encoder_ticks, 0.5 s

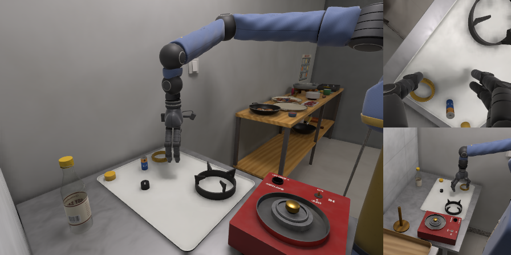R joints 107 68 -124 99 -72 4 66, 681 -593 88, -1 1 -100, 59 81 0, 109, tips 0 -66 176, 15 64 178, -15 65 178. Torso joints 618. Base. Camera 1019 71 446, -50 -80 -33, -85 53 -1
3265,2821,641,3171,1233,2093,2795,109,0,-66,176,15,64,178,-15,65,178,618,0,0,2048

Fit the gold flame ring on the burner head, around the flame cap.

3247,2834,619,3043,1260,2116,2726,109,0,-67,176,15,65,178,-15,65,178,616,0,0,2048
